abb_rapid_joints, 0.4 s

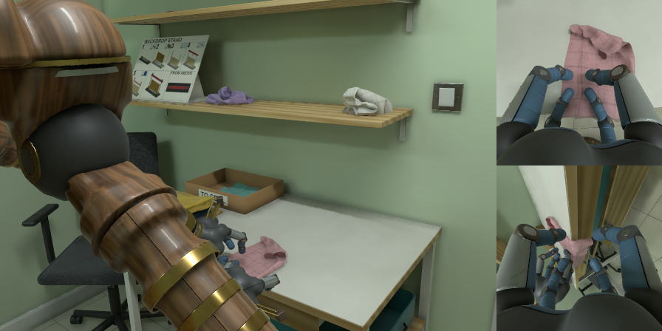R joints 92 57 -143 137 -20 -49 -59, 521 -157 22, 80 30 -52, -56 68 -47, 75, tips 0 -47 179, 47 0 179, 0 47 179, -47 0 179. L joints 35 63 -114 120 6 -85 -132, 651 7 30, 74 -5 -67, 42 -74 53, 39, tips 0 30 179, 30 0 179, 1 -29 178, -28 1 178. Torso joints 282. Base. Camera -189 -724 617, 76 59 -28, 61 -79 -4
T_ROB_R: MoveAbsJ [91.6,57.4,-142.8,137.2,-20.1,-49.5,-59.0], vmax, fine, tool0;
T_ROB_R: g_MoveTo 75.1;
T_ROB_R: Set_thumb [0.0,-47.3,179.0];
T_ROB_R: Set_index [47.0,-0.1,179.1];
T_ROB_R: Set_middle [0.0,47.4,179.1];
T_ROB_R: Set_ring [-47.2,0.1,179.2];
T_ROB_L: MoveAbsJ [34.8,62.8,-114.0,119.6,6.3,-85.3,-132.3], vmax, fine, tool0;
T_ROB_L: g_MoveTo 38.8;
T_ROB_L: Set_thumb [0.0,29.9,178.6];
T_ROB_L: Set_index [29.6,0.2,178.8];
T_ROB_L: Set_middle [0.8,-28.6,178.0];
T_ROB_L: Set_ring [-27.8,1.0,177.9];
Set_torso [281.8];
Set_base [0.0,0.0,0.0];

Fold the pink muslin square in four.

T_ROB_R: MoveAbsJ [91.6,57.4,-142.7,137.3,-20.0,-49.5,-59.0], vmax, fine, tool0;
T_ROB_R: Set_thumb [0.0,-47.4,179.0];
T_ROB_R: Set_index [46.9,-0.1,179.0];
T_ROB_R: Set_middle [0.0,46.8,179.0];
T_ROB_R: Set_ring [-47.7,0.1,179.2];
T_ROB_L: MoveAbsJ [34.7,62.8,-114.0,119.4,6.4,-85.2,-132.3], vmax, fine, tool0;
T_ROB_L: g_MoveTo 48.5;
T_ROB_L: Set_thumb [0.0,29.8,177.9];
T_ROB_L: Set_index [29.5,0.2,179.3];
T_ROB_L: Set_middle [-2.2,-38.3,182.0];
T_ROB_L: Set_ring [-39.9,-2.5,182.0];
Set_base [-0.2,-0.2,0.0];
